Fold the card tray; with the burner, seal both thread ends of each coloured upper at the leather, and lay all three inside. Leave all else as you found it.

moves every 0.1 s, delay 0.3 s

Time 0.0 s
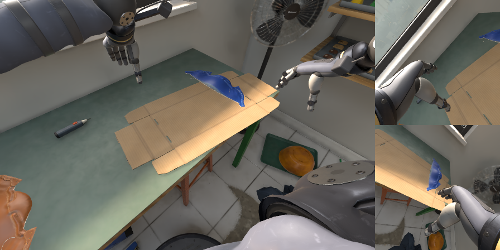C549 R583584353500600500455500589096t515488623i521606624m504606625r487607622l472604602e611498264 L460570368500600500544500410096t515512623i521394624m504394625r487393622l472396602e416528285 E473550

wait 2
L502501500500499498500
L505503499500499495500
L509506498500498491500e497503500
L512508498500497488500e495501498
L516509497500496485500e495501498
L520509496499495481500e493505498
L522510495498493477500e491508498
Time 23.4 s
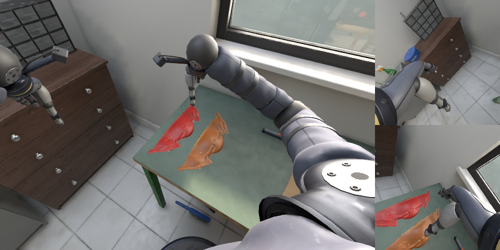C549 R505595372500600500497500600096t515488623i521606624m504606626r487607622l472603603e574586332 L404585339500600500567500426096t515512623i521394624m504394625r487393622l472396602e385576260 E473550

B464500499
B454500499
B445500499
B439500499
B435500499
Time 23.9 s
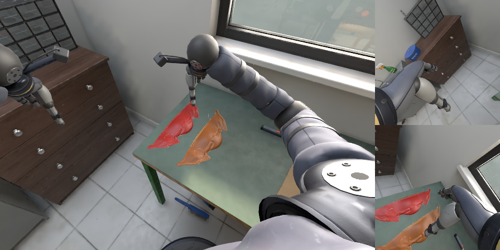C550 R505595372501600500497501600096t515488623i521606624m504606626r487607622l472603603e574586330 L405585339500600499567499426096t515512623i521394624m504394625r487393622l472396602e385576259 E473550

B434500499
B436500500
B441500500
B448500500
B456500499
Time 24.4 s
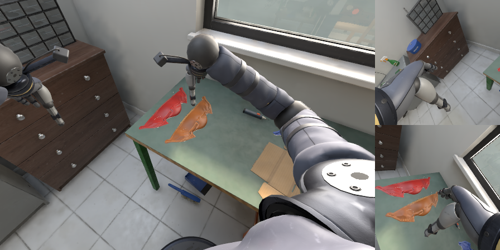C549 R505595372500600500497500600096t515488623i521606624m504606626r487607622l472603603e574586332 L404585339500600500567500426096t515512623i521394624m504394625r487393622l472396602e385576260 E473550

B467500499
B480500500
B492500499
B499500495
B501500486
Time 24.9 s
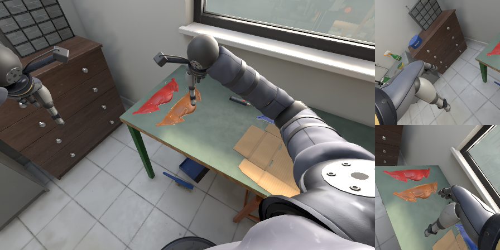C549 R505594372500600500497500600096t515488623i521606624m504606626r487607622l472603603e573586333 L404585339500600500567500426096t515512623i521394624m504394625r487393622l472396602e384576261 E473550

B501500475
R503499499 B500500465
L503498499 B499500457
R502500500 L502499501 B499500449
B499500442
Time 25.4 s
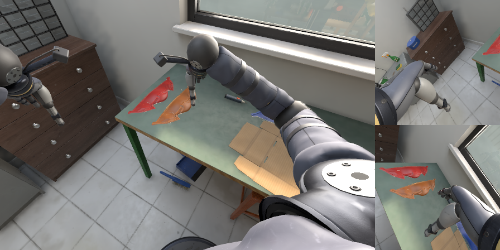C549 R505595372501600500497500600096t515488623i521606624m504606626r487607622l472603603e574586332 L405585339500600500567500426096t515512623i521394624m504394625r487393622l472396602e385576260 E473550

B499500435
R501500500 L501500500 B499500429
R502500499 B500500424
B500500421
B499500419
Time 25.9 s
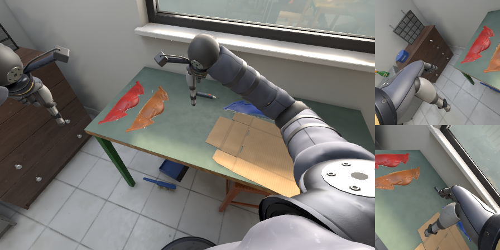C549 R505595372500600500497500600096t515488623i521606624m504606626r487607622l472603603e574586332 L405585339500600500567500426096t515512623i521394624m504394625r487393622l472396602e385576260 E473550

L500500500 B499500418
B499500417
B499500418
B499500420
B499500424
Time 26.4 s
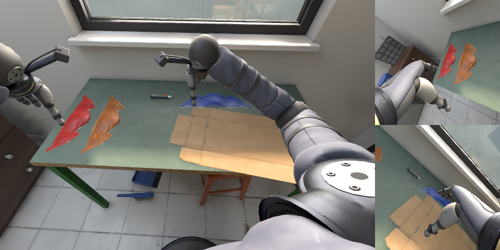C549 R505595372500600500497500600096t515488623i521606624m504606626r487607622l472603603e575586331 L405585339500600500567500426096t515512623i521394624m504394625r487393622l472396602e385576261 E473550

B499500428
B499500434
B500500441
L499500499 B500500449
B500500456
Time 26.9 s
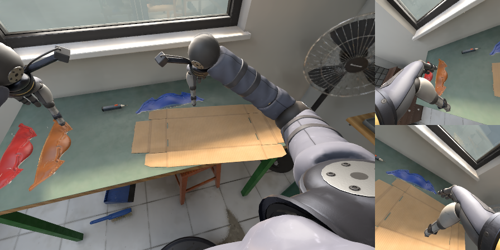C549 R505595372500600500497500600096t515488623i521606624m504606626r487607622l472603603e574586331 L405585339500600500567500426096t515512623i521394624m504394625r487393622l472396602e385576261 E473550

R498499500 B499500465
L499499499 B499500474
B500500484
R498500499 L498500498
hold
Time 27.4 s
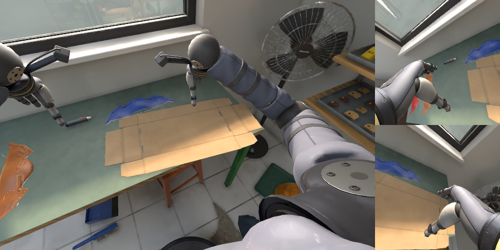C549 R505595372500600500497500600096t515488623i521606624m504606626r487607622l472603603e574586331 L405585339500600500567500426096t515512623i521394624m504394625r487393622l472396602e385576260 E473550

hold
hold
hold
hold
hold
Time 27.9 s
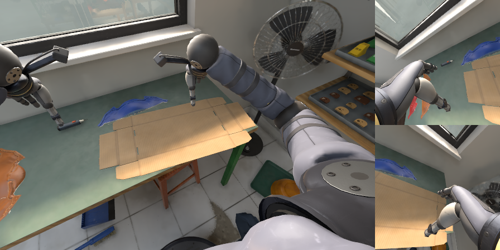C549 R505595372500600500497500600096t515488623i521606624m504606626r487607622l472603603e574586332 L404585339500600500567500426096t515512623i521394624m504394625r487393622l472396602e385576260 E473550

hold
E509500
E532500
E563501
E587501
